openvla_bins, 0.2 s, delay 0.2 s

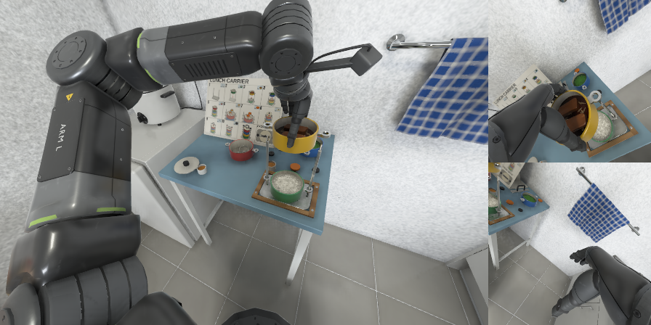R 478 108 88, 9 74 67, 32 -65 68, 96, tips 15 -12 123, 21 106 124, 4 106 125, -13 107 122, -28 104 102. L 131 -81 409, 9 74 67, -44 63 -64, 96, tips 15 8 124, 21 -112 120, 4 -113 121, -13 -109 120, -28 -105 102. Base. Head 34 35. Camera 1281, -9 -74 -66

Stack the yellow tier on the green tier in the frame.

128 128 128 128 128 128 255 128 128 128 128 128 128 128 128 128 128 128 128 128 128 128 128 128 128 128 128 128 241 128 128 128 128 128 128 128 128 128 128 128 128 128 128 128 128 128 128 128 128
